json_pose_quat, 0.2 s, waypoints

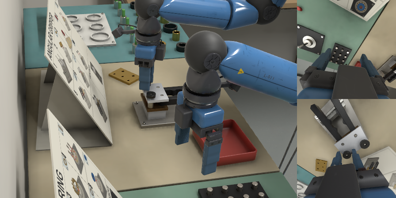R 541 -198 91, 0 0 -100, 42 91 0, 35. L 534 217 162, 0 0 -100, 24 -97 0, 94. Base. Camera 819 961 770, -20 -83 -52, -98 22 4
{"right": {"position": [0.541, -0.198, 0.091], "rotation": [0.001, -0.213, -0.977, 0.000], "gripper": 0.035}, "left": {"position": [0.534, 0.217, 0.162], "rotation": [0.002, 0.993, 0.121, -0.001], "gripper": 0.094}, "base": [0.000, 0.000, 0.000]}

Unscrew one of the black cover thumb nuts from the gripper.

{"right": {"position": [0.541, -0.198, 0.092], "rotation": [0.001, -0.618, -0.786, 0.000]}, "left": {"rotation": [-0.001, 0.993, 0.114, -0.001]}}
